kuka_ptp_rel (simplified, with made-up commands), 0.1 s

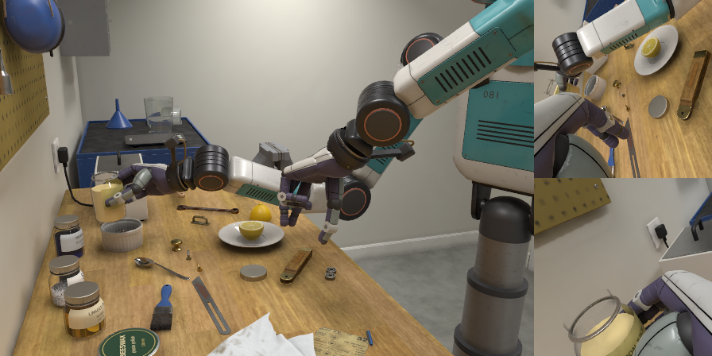R joints 25 14 19 85 -36 -50 112, 625 -549 136, 88 -22 -41, -22 -97 6, 53, tips 16 11 123, 20 79 123, 4 79 123, -13 78 119, -27 74 108. L joints 118 6 -133 95 -39 13 130, 490 -131 159, 26 -2 -97, 8 100 0, 66, tips 15 -7 122, 24 -88 123, 7 -88 123, -9 -31 78, -18 -32 71. Torso joints 498. Camera 1012 337 445, -66 -70 -28, -73 68 1

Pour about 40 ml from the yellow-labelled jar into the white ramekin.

R: PTP_REL {A1 -1.20, A2 0.61, A3 0.94, A4 1.93, A5 0.13, A6 -1.55, A7 -1.49}
R: GRIP(38.5)
L: PTP_REL {A1 -0.02, A2 0.06, A3 0.01, A4 0.02, A5 -0.01, A6 0.01, A7 -0.03}
L: GRIP(66.3)
